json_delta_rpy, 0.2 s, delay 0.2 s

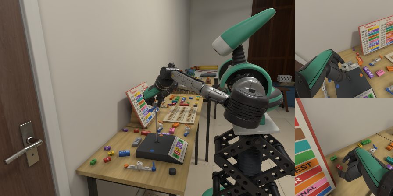R 630 -440 67, 41 34 -85, 63 -78 0, 17, tips 15 24 124, 15 69 125, 6 44 74, -10 40 66, -22 39 59. L 449 211 252, -2 -45 -89, -100 4 0, 11, tips 14 -29 124, 15 -64 125, 7 -45 63, -10 -43 56, -22 -42 51. Base. Camera 183 1073 519, 32 -91 -25, -95 -32 -4

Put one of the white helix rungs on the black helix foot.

{"left": {"position": {"x": 0.1, "y": -0.1, "z": -5.0}, "grip": 0.00}}
